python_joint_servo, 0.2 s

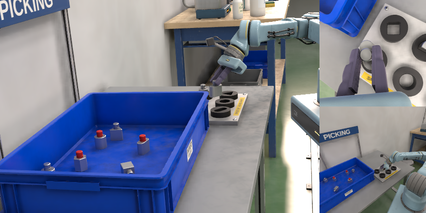R joints 105 93 94 142 91 -59 38, 405 -184 133, 68 26 -68, 36 -93 0, 17. Torso joints 522. Base. Camera 652 1331 542, -4 -95 -30, -99 7 -8
arm.servo_j([1.826, 1.625, 1.644, 2.487, 1.590, -1.026, 0.661])
arm.gripper.move(0.017)
torso.move(0.522)
base.move(0.000, 0.000, 0.000)

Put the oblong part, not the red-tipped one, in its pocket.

arm.servo_j([1.858, 1.676, 1.593, 2.491, 1.582, -1.023, 0.575])
arm.gripper.move(0.000)
torso.move(0.517)
